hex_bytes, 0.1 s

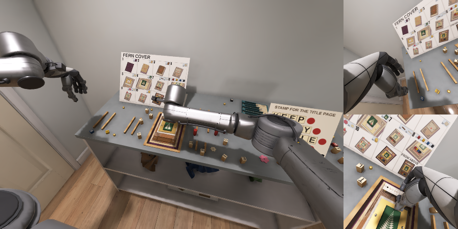R -1 501 557, -13 99 1, 25 2 97, 6, tips 17 35 122, 18 66 124, 7 48 71, -11 45 64. L -392 323 492, 0 100 0, 2 0 -100, 43, tips 14 -21 134, 25 -80 135, 6 -81 135, -12 -81 131. Base. Head 14 41. Camera 535, 0 66 75, 100 0 0

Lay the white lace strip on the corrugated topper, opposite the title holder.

8037FF81A80881A800FFF800800800800800800800800800800800800800800800800800800956800800800800800800800800800800800800800800800800800
